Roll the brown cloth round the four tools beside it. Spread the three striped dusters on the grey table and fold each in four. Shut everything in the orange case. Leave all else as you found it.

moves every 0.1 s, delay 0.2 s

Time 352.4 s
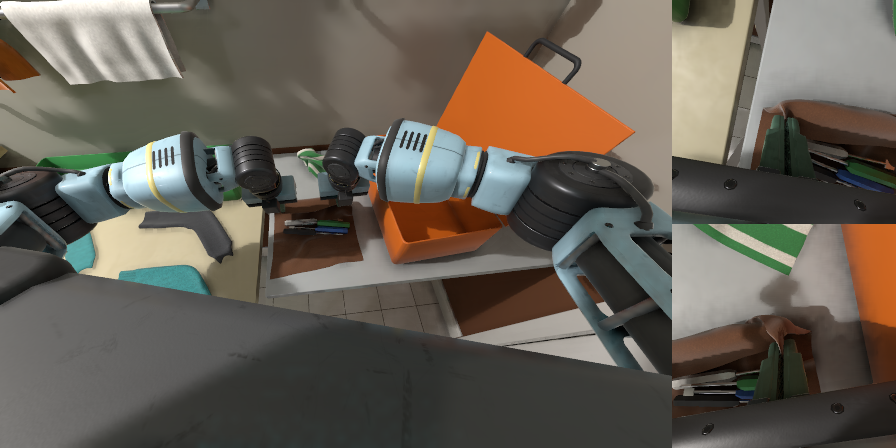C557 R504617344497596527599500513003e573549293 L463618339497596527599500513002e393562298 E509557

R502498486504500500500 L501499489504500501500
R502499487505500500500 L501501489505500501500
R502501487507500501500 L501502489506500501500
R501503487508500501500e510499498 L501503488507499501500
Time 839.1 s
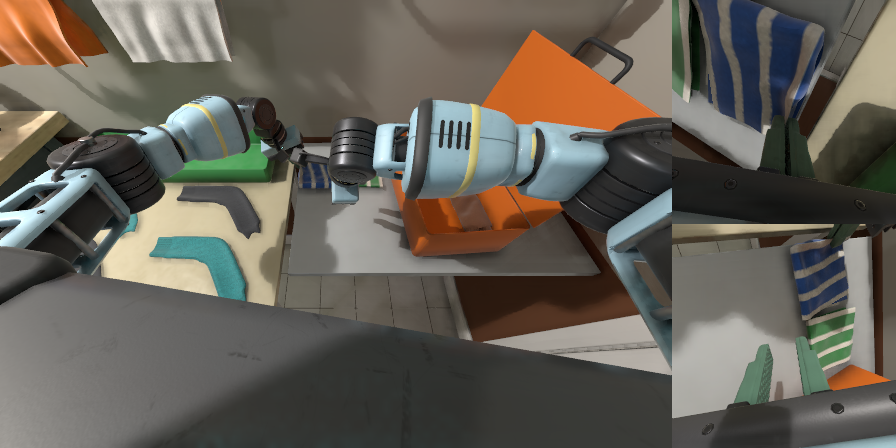C557 R501598340489587547498452588026e580540292 L472624387536591518408538492002e418557310 E509557

L503501494500503498500
L503500494500503498500
L502500495500503499500
L502501497500502499500
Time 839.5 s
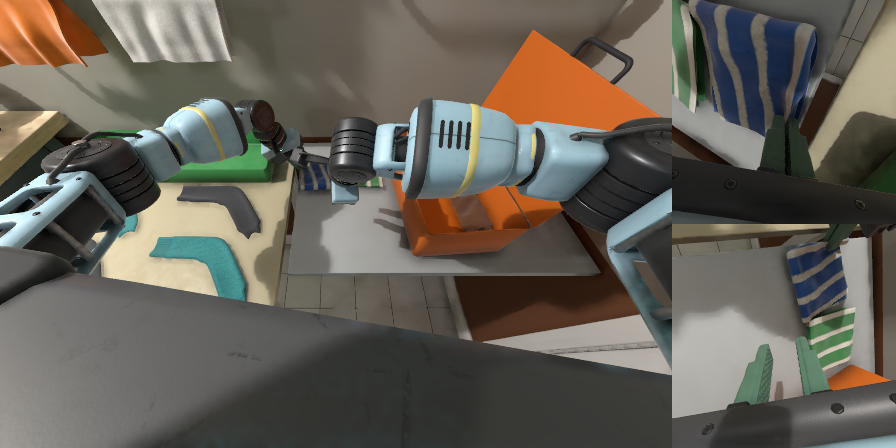C557 R501598340489587547498452588026e580540292 L473624385539590517409540496002e416557310 E509557

L501501498
hold
hold
hold
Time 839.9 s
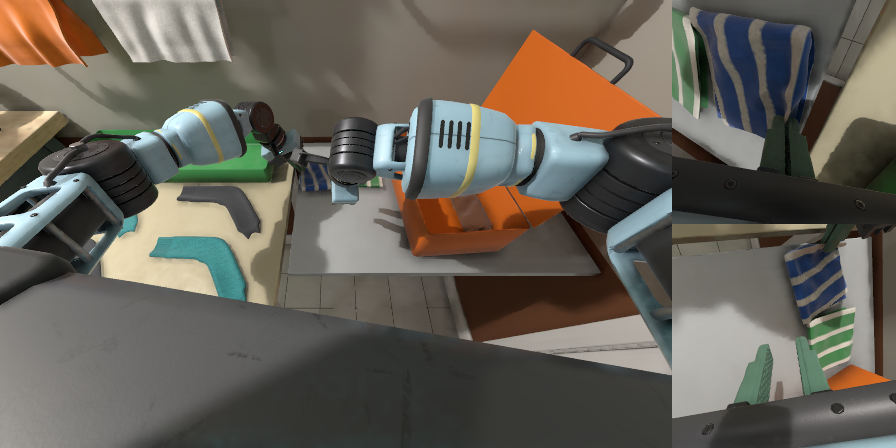C557 R501598340489587547498452588026e580540292 L473624384540590516409541498002e415558309 E509557

R501499499 L500497499501500501500
R503499497 L500493499502500502500
R505498495 L500488498503499503500
R507497493501501499503 L499485497504498503500
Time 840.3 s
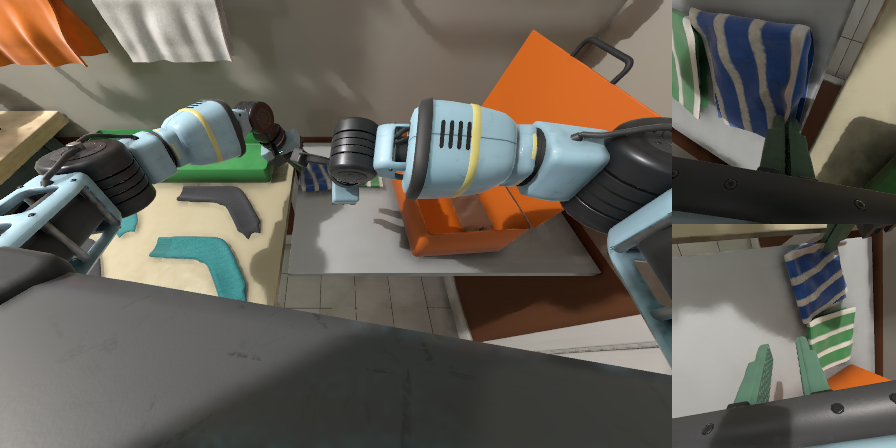C557 R502598340489587547498452588026e581539292 L473623383539590518408540498002e414557309 E509557

R508496492501502500500 L499482496505498504500e486484498
R508496491500503501500 L499482495506498505500e487483499
R508496491501507503500 L502478494508498505500e486483498
R507495491502511504500 L503477492510498505500e485484497
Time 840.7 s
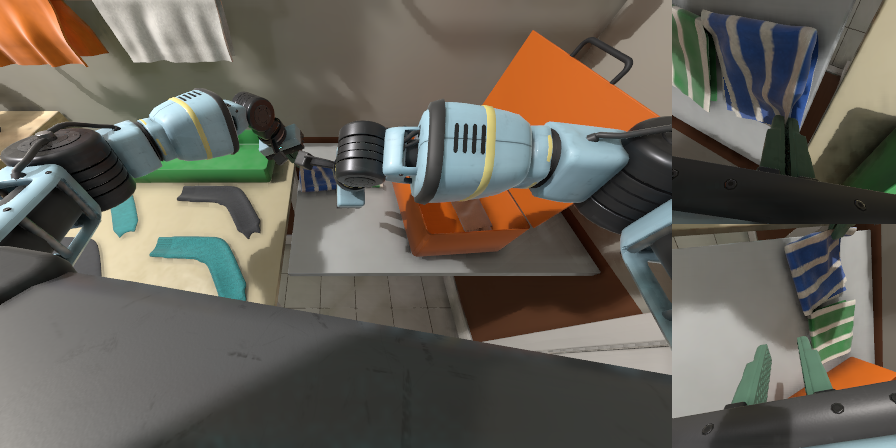C557 R505596336490587548501452588029e584539291 L473616382533591526406534498002e408551309 E509557

R507494490502515505500 L503473492511497505500
R508494490503516506504 L503473491511497505500
R508494489503517506500 L503473491511497505500
R508494489503517507503e502500499 L504473491511497505500
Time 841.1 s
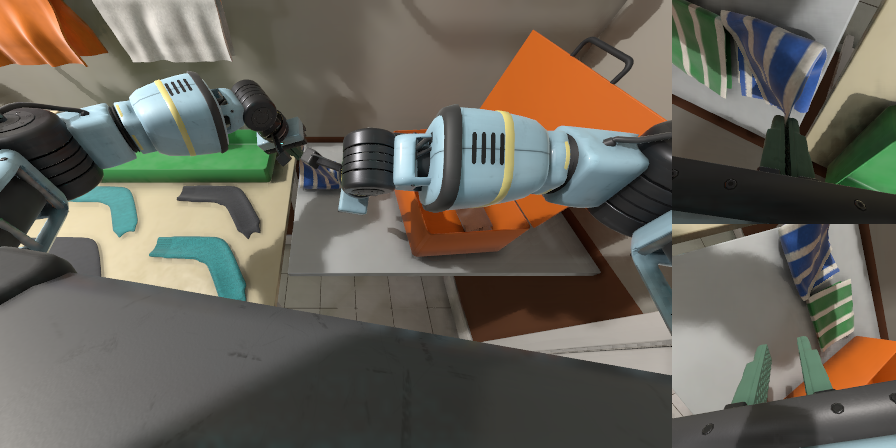C557 R508594332493585553522450584031e587539290 L474604378525588541404527499002e402544307 E509557

R507495490503516507500 L504472491512496506500
R506495491503516508500 L505473491512497505500
R503496492504515509500 L506474492510498504500
R501497493505514510503 L506475493510498504500
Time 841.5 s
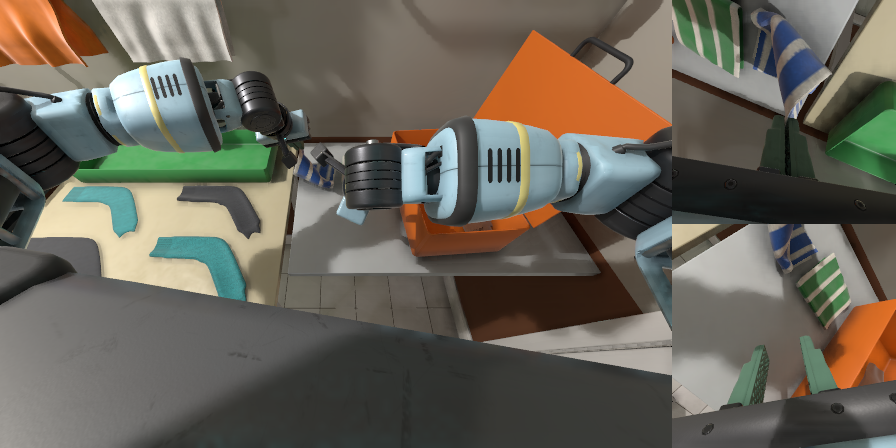C557 R511591328498582557547450573034e588541290 L476593374516580557402520499002e400539307 E509557

R501498494505513511500 L506475493510498504500
R501498494505513511500 L506476492510498503500
R500497494506513511500 L507475492510499503500
R499498493506513511503 L507476492510499503500e506488502
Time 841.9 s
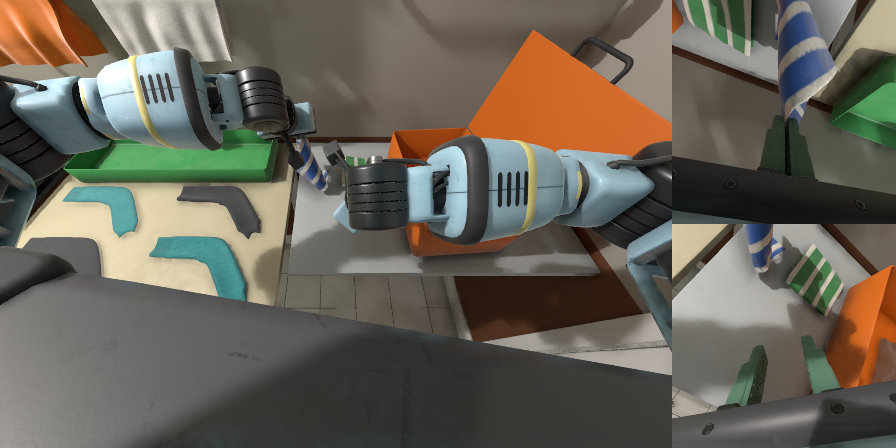C557 R512590325498577563568455557037e590545289 L479582371510572569401515499002e401535307 E509557

R500498494506513511500 L507476493509498503500
R500498494506513511500 L508476493509498503500
R500498495505511511500 L511480493508499503500
R499498496504510510500 L514483495507499503500
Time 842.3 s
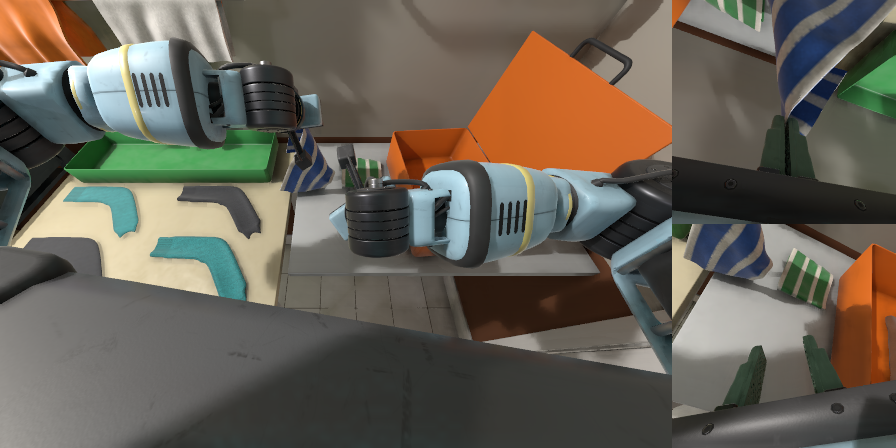C557 R512589322499571570585464539040e589551288 L482571368506561579401511499002e404531308 E509557

R498499498503510510500 L519487496506500503500
R497500498503509510503e496507500 L522491496505500503500
R498500499503508509500 L523493497504500503500
R497499499503508509500 L523492497504500503500
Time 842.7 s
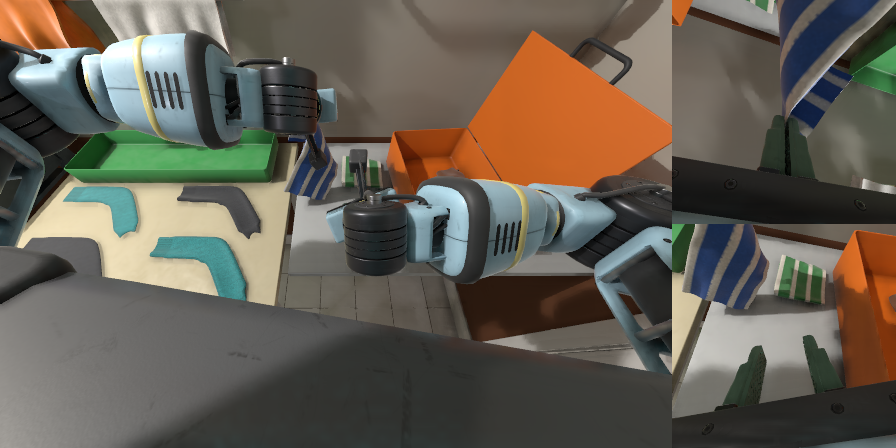C557 R511589321498567574594476524043e588555288 L490565366503554584400507499002e412528311 E509557

R497499499502508509500 L523492497504499503500
R497499498502508509500 L523492496504499503500
R497499498503508509500 L523492496504500503500
R497499499503507509500 L522493497504500502500
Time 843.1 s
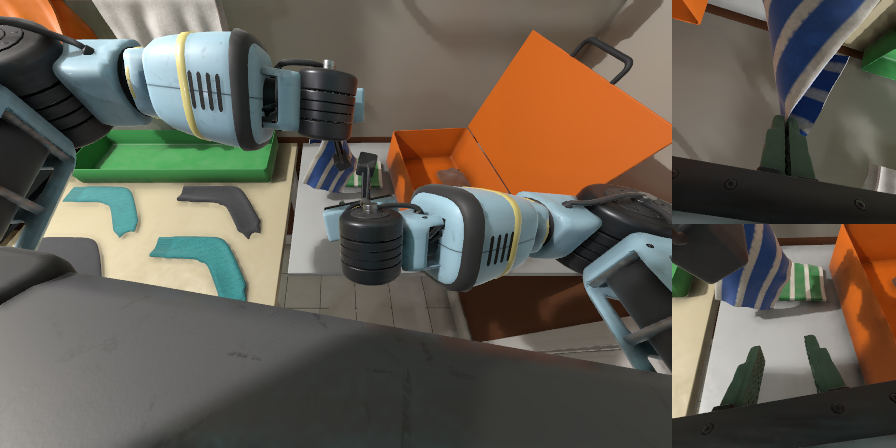C557 R510588320499565576599489511043e586559287 L500562364500549587400503498002e424527313 E509557

R498499499502506507500 L517494498503500502500
R499499499501504505500 L511496498e513494500
L506498499
hold
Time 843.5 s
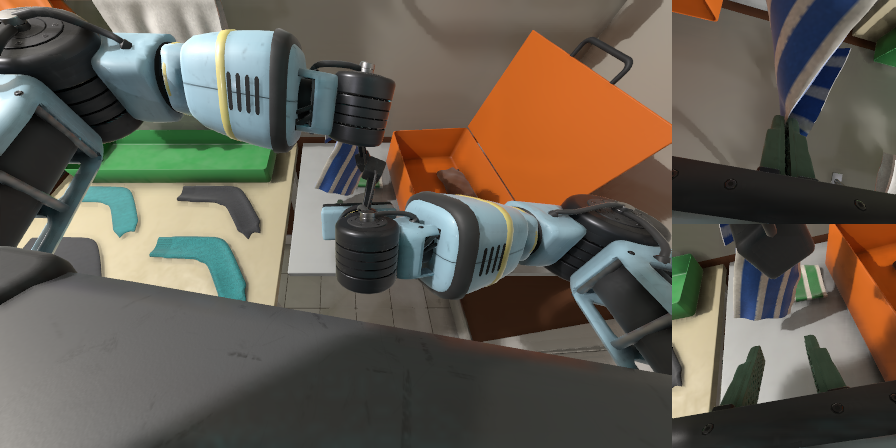C557 R509588320499562578600499502043e585563287 L507559363498545589400500498002e432525314 E509557

hold
hold
hold
hold
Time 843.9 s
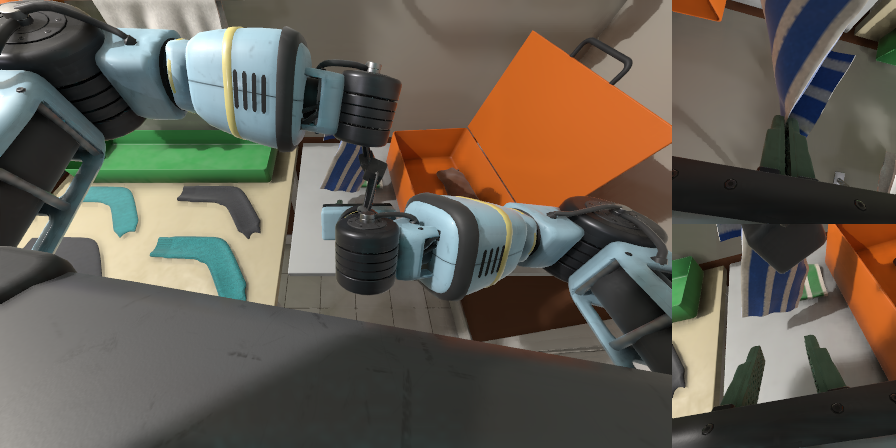C557 R509588320499562578600500502043e585563286 L508559363499546589400500498002e432525314 E509557

hold
hold
hold
hold
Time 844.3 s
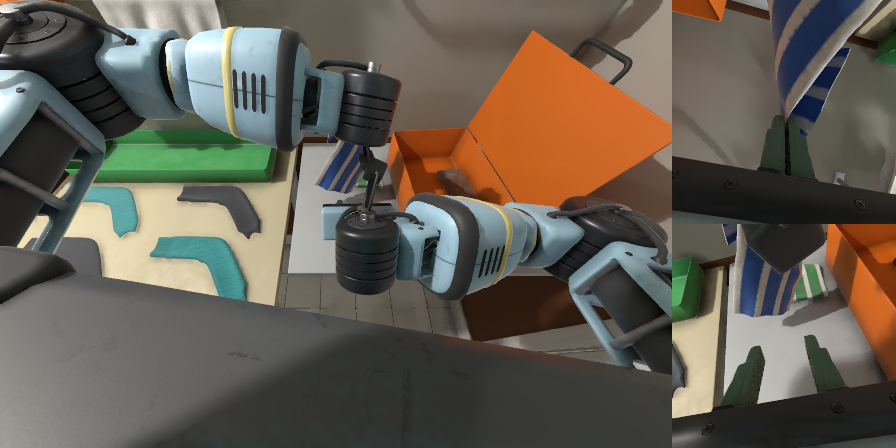C557 R509588320499562578600500502043e585563286 L508559363499546589400500499002e432525314 E509557

hold
hold
hold
hold
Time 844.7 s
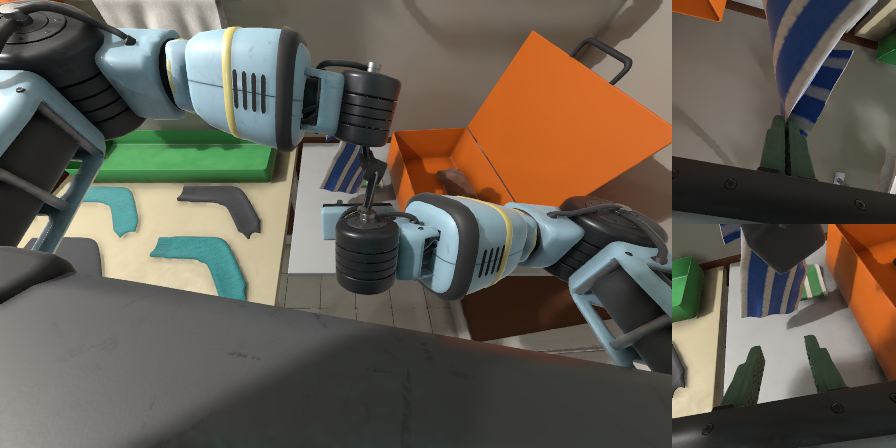C557 R509588320499562578600500502043e585563287 L508559363499546589400500498002e432525314 E509557

hold
hold
hold
hold
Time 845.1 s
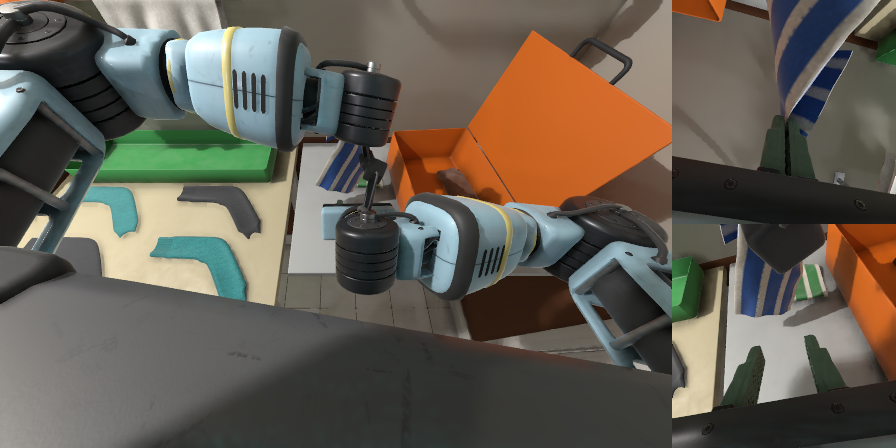C557 R509588320499562578600500502043e585563287 L508559363499546589400500498002e432525314 E509557

hold
hold
hold
hold
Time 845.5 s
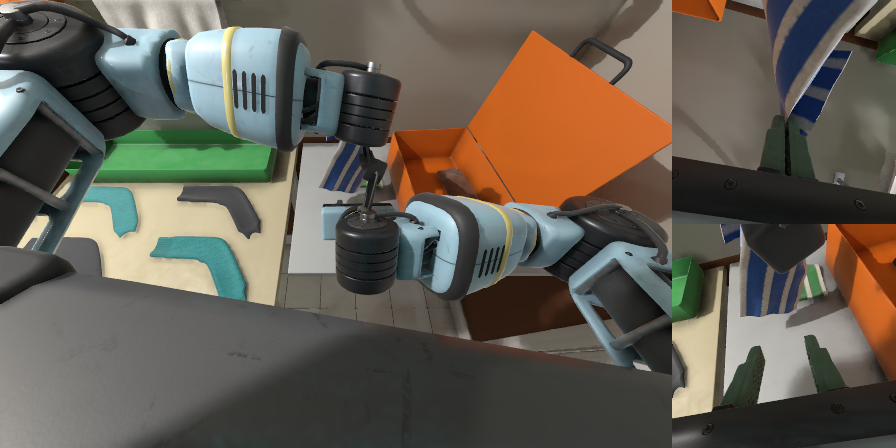C557 R509588320499562578600500502043e585563287 L508559363499546589400500498002e432525314 E509557

hold
hold
hold
hold
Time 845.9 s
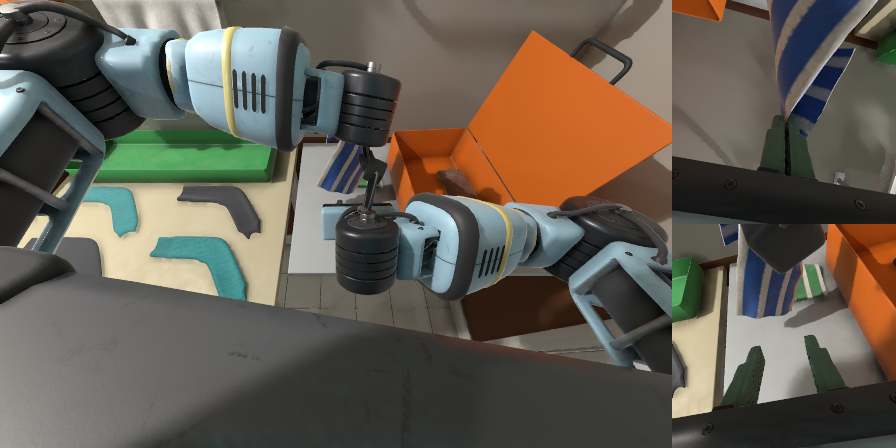C557 R509588320499562578600500502043e585563287 L508559363499546589400500498002e432525314 E509557

hold
hold
hold
hold
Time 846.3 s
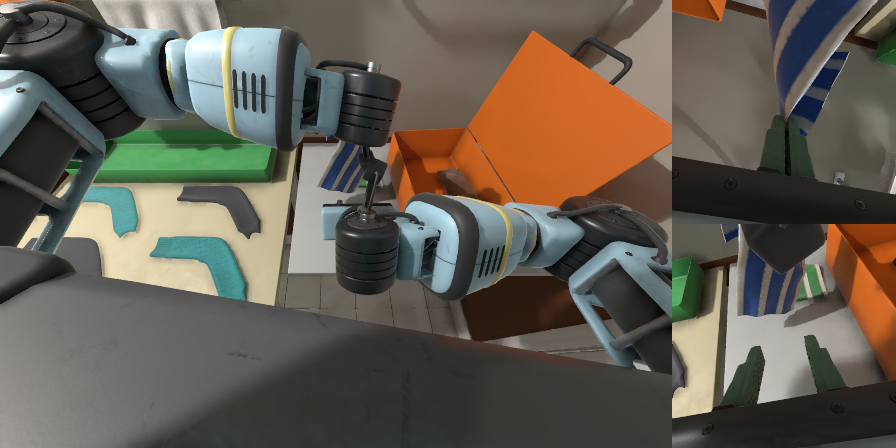C557 R509588320499562578600500502043e585563287 L508559363499546589400500498002e432525314 E509557

hold
hold
hold
hold
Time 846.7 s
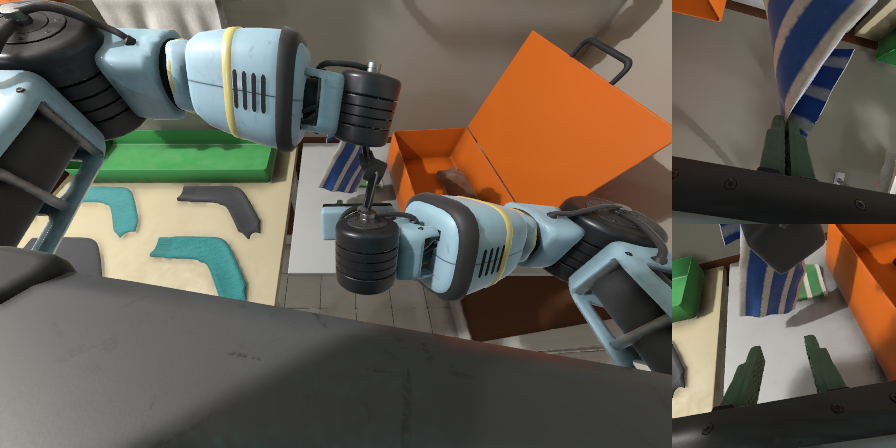C557 R509588320499562578600500502043e585563287 L508559363499546589400500498002e432525314 E509557

hold
hold
hold
hold
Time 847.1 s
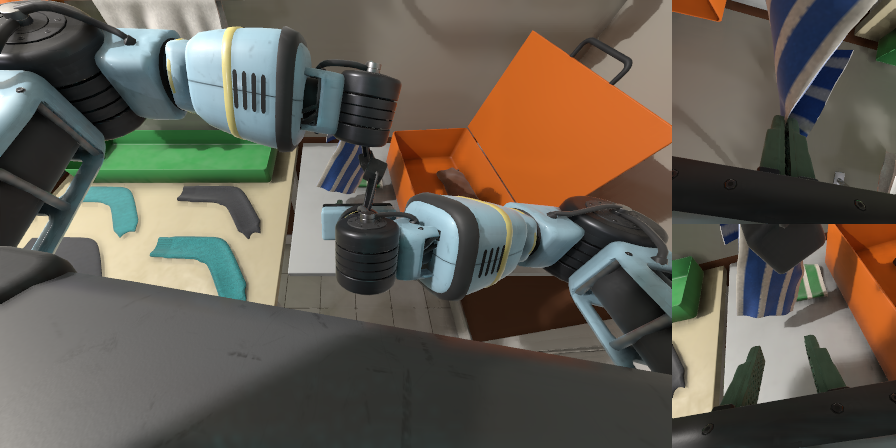C557 R509588320499562578600500502043e585563287 L508559363499546589400500498002e432525314 E509557

hold
hold
hold
hold
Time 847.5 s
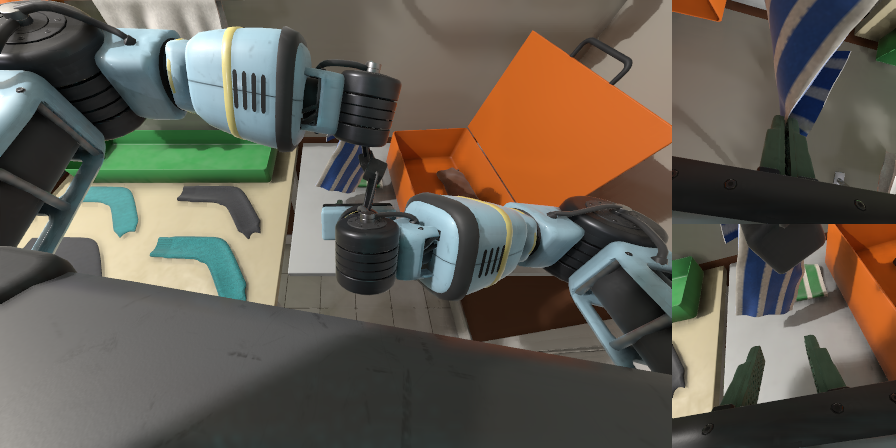C557 R509588320499562578600500502043e585563287 L508559363499546589400500498002e432525314 E509557

hold
hold
hold
R506499499499498498500 L500500495
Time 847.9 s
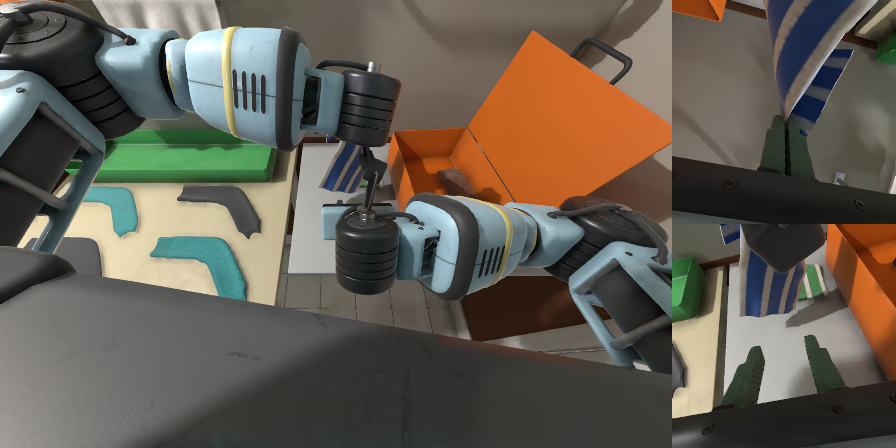C557 R509588320499562578600500502043e585563287 L508559363499546589400500498002e432525314 E509557

R512498498497496496500 L500499488498500499500
R521496495494493493500 L502499481496500498500
R528495493491490491500e532482492 L502499475495500498500
R532494493490488490500e536479489 L503500472495500498500
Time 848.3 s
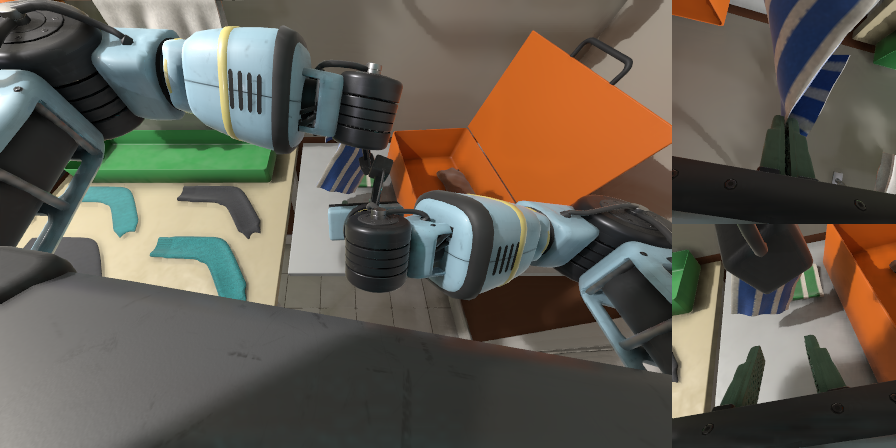C557 R514587319498566575599494508043e591561285 L508559359500548588400502499002e432524314 E509557

R532494493490488490500e535479487 L503499471495500498500
R532494492490488489500 L502500471494500497500
R532493492491488489497 L502499471494500497500
R532494492491488489500 L502500472494500498500
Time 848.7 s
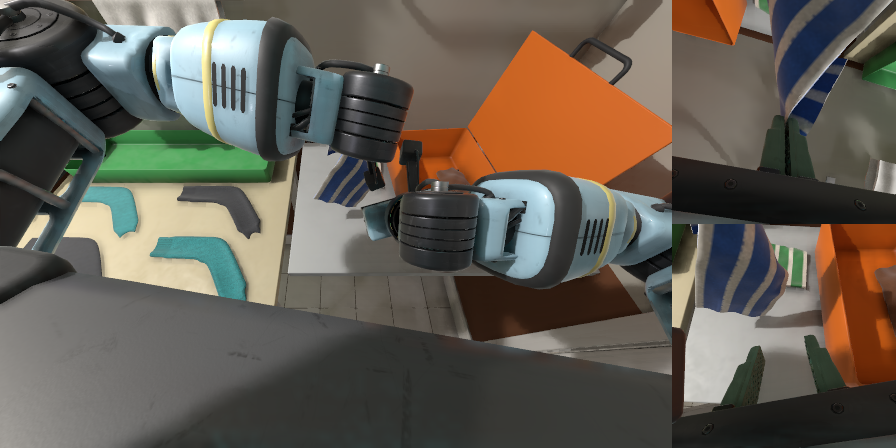C557 R528584315496576564594481528043e606552280 L509559346502555584400506499002e433524314 E509557

R532495493490488490500 L503500471494500497500e505493499
R526495495491488491500 L503501471494500497500e503484498
R519496498492487491500 L503502471494501497500e504482497
R512497501492486491500 L503503471493501496500e503483497
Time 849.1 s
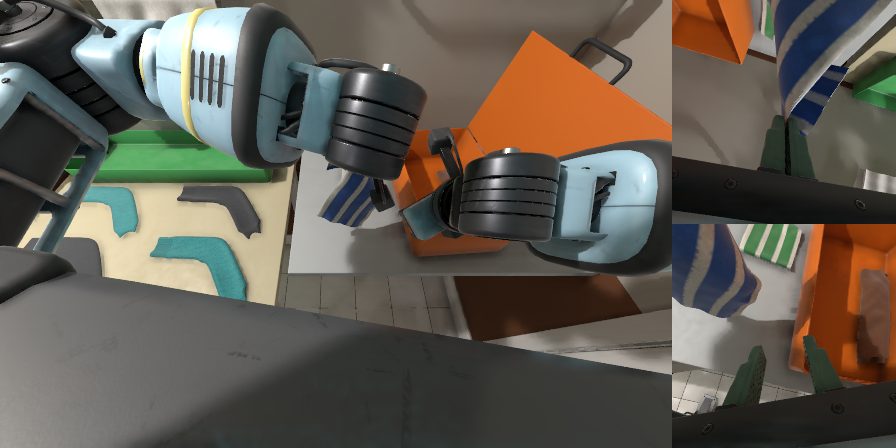C557 R541582312498585553584473547040e617545272 L510559334505562579401510498002e434521314 E509557

R509497502492485492500e502493497 L503503471492501496500e502484496
R508497502493484493500e506489495 L503503471491501496500e502484497
R508498502493484493500 L503504470491502496500e501492498
R507497503493485493500 L503503469492502496500
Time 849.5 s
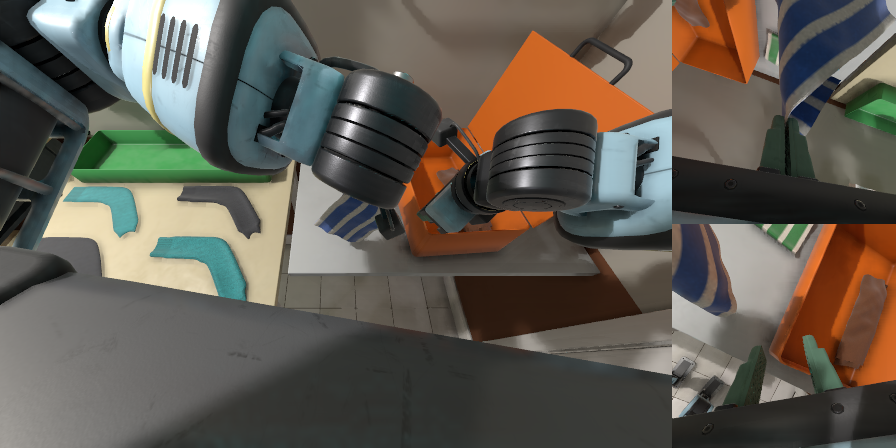C557 R545581313497590543567470568040e620541269 L511560321510570571401516498002e436514312 E509557

R507498502493485493500 L503504470492501496500
R507498503493484493500 L503505473493501496500
R507498502493484493500 L503506475493501496500
R504499501494484494500 L502512483495501497500
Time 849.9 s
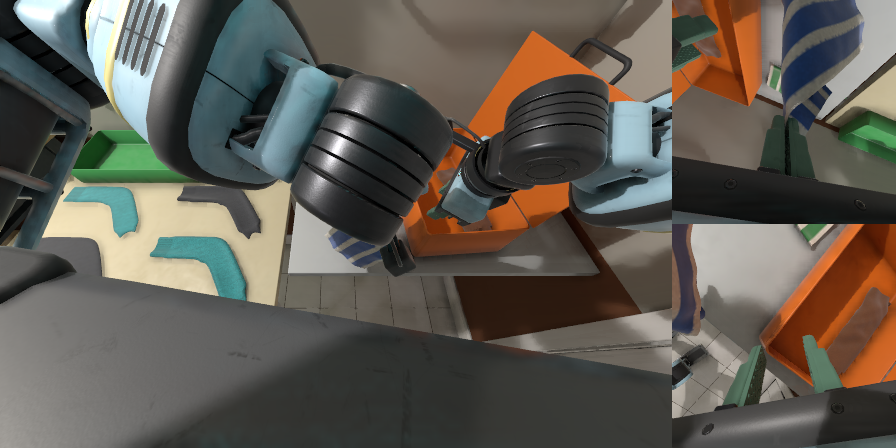C557 R548580314498594533546471584040e621537269 L513562308516576563402522498002e438515312 E509557

R502499501496483496500 L501517491497501497500
R501500501496482497500 L500521497
R500500500496483498500 L500522499499500498500
R500500500496484498500 L500523500499500498500
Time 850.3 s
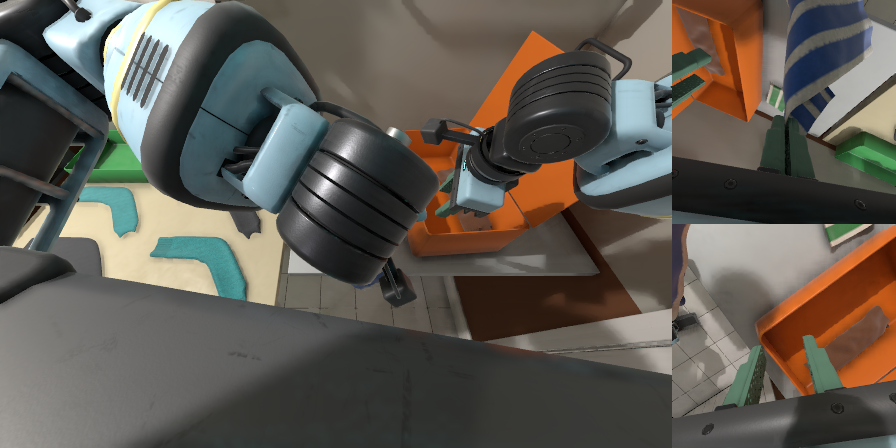C557 R550579315497597526521475595040e621536269 L513568303520579558403526498002e439520313 E509557

R500500500497485498500 L499522502499501498500
R500500500498490498500 L497520507499501498500
R500500500499495499500 L496519512498501497500
L495518516498500496500
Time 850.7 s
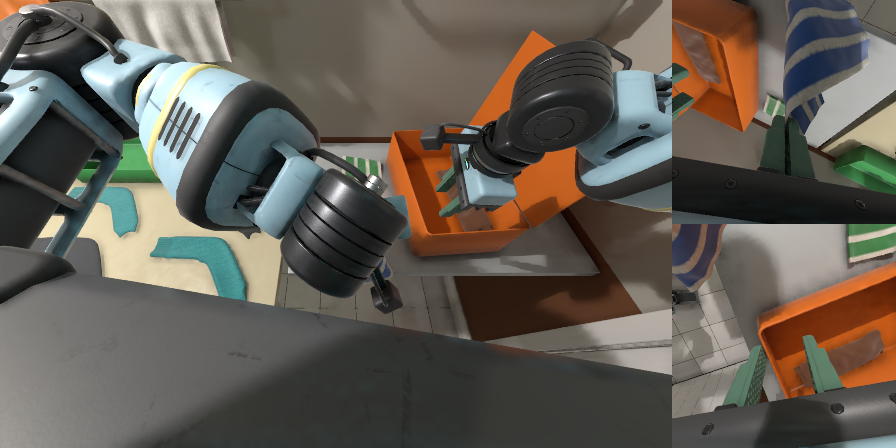C557 R550579315495598521500479598040e620536270 L513578304522579557404528498002e436526314 E509557

L495517517498500496500
L495517517498501496500e477519499
L494517517498501496500e476520498
L494517517498501495500
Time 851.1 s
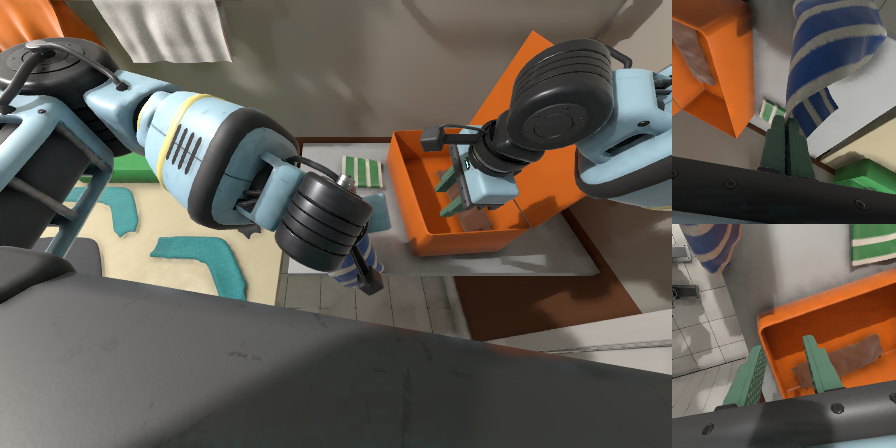C557 R550579315495598520499479598040e620536269 L511585311527580554406533498002e427533314 E509557

L494516518498501495500
L494516517497502495500
L494516517497502496500
L494515517497502496500
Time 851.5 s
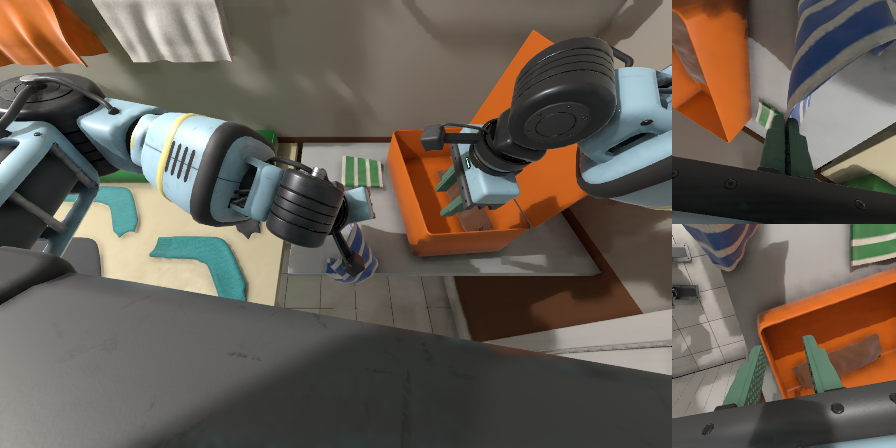C557 R550579314495598521499479598040e620536269 L508592319534579551408540498002e417540313 E509557

L493515517497502495500
L493515517497502495500
L493516518496502495500
L494516517496502495500
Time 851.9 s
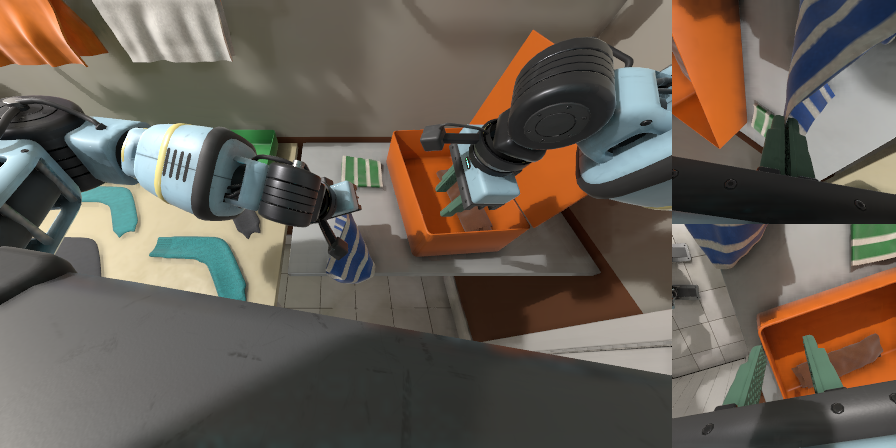C557 R550579314495598521499479598040e620536269 L505599326540579546411546499002e408544310 E509557

L494515516497501495500
L495511513498501497500
L496508509498501498500
hold
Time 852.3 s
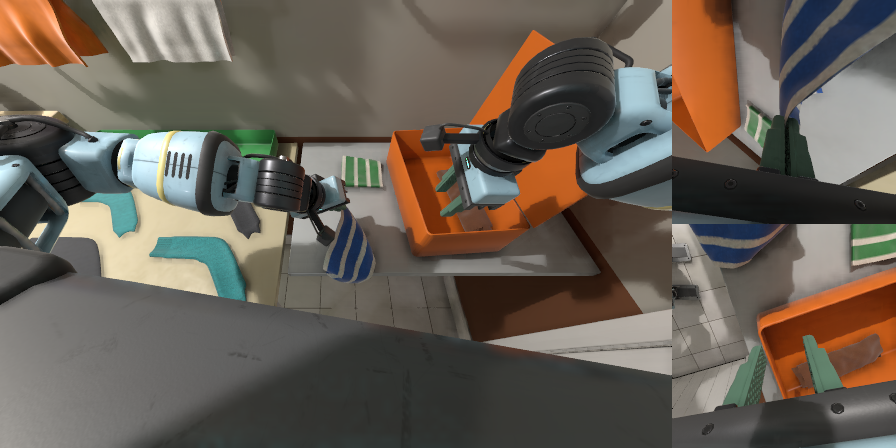C557 R550579314495598521499479598040e620536269 L503605333546579541414551499002e402548307 E509557

L500501501
hold
L500500500
hold
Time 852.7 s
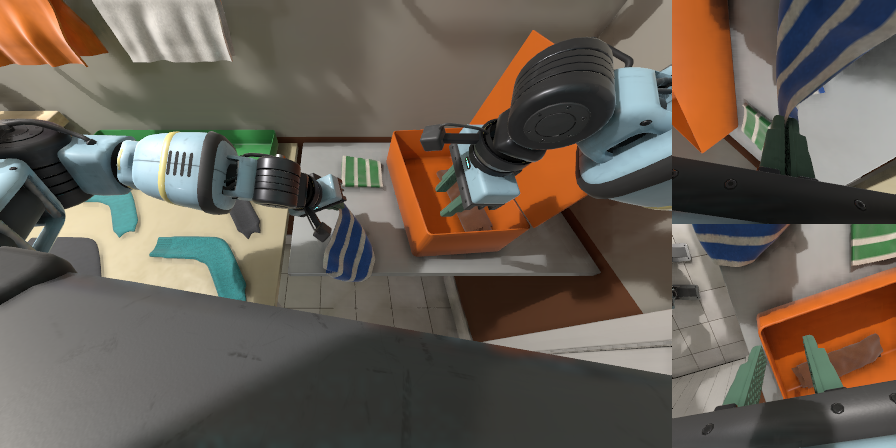C557 R550579314495598521499479598040e620536269 L502606334547579540414552498002e402548306 E509557

hold
hold
R496501498500503500500e498496502
R491503497500506500500
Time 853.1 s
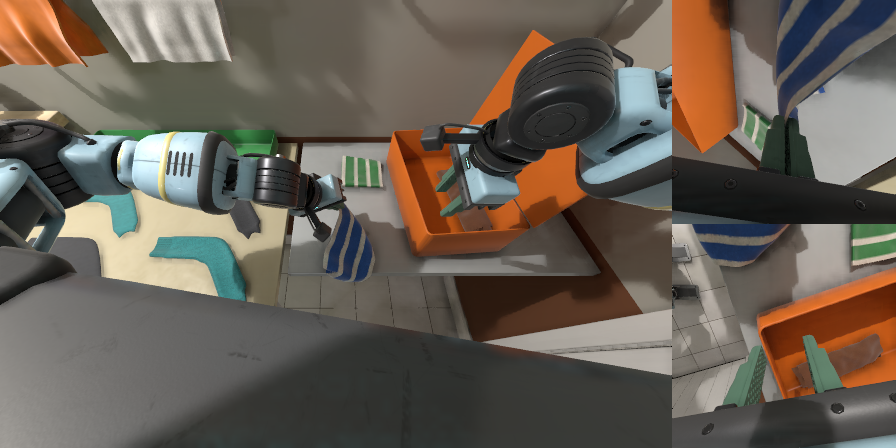C557 R550579314495598521499479598040e620536269 L502606334547579540414552498002e401548306 E509557

R485505495501510500500 L500500500499501499500
R481508493502515500500 L500500500498501499500
R479508492502517500500 L500499501498501500500
R478509492502517500500 L501499501498501500500
